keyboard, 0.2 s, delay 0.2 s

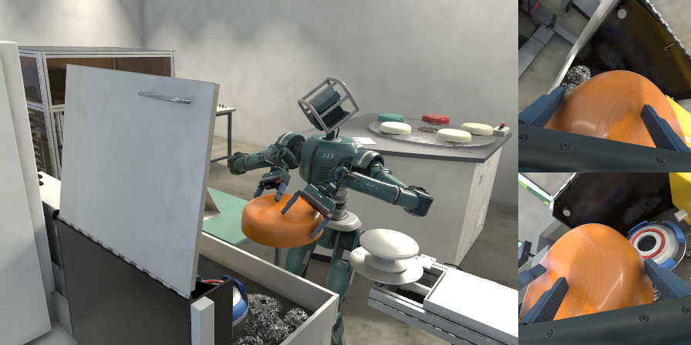R 41 545 1316, -36 57 -74, -66 42 63, 110. L 145 550 1149, -64 63 -43, -76 -44 48, 110. Base. Camera 1747, 1 32 95, 100 -3 0

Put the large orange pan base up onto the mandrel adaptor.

B 6 -1 -1.0
